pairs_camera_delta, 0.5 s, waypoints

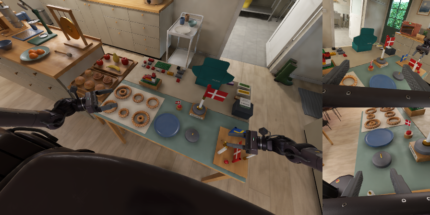R 379 176 680, -77 3 63, 44 -70 57, 56. L -253 -52 639, 91 -25 33, 41 68 -61, 110. Base. Camera 844, 0 -56 -83

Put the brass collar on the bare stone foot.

R: position x=+51 y=+2 z=+52 rotation rx=-17.4 ry=+26.3 rz=-11.0 | L: position x=+0 y=+0 z=+0 rotation rx=+0.1 ry=+0.0 rz=+0.0 | base forward=+0 left=+0 turn_left=+0.0
